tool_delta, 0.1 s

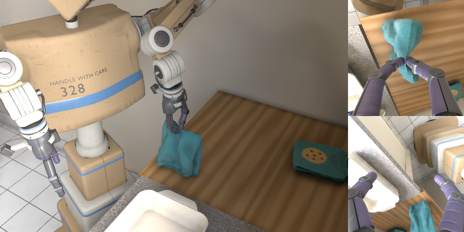R -297 636 632, 13 99 5, -35 0 94, 106, tips 0 -62 146, 0 61 146. L 15 653 850, 12 98 16, 62 -20 76, 0, tips 0 7 147, 0 -9 148. Base. Camera 1720, 0 58 81, 100 0 0

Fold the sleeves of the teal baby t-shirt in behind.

R500500500500500500501t500500500i500501500 L501490492498500500500t500463474i500550459 B500500500
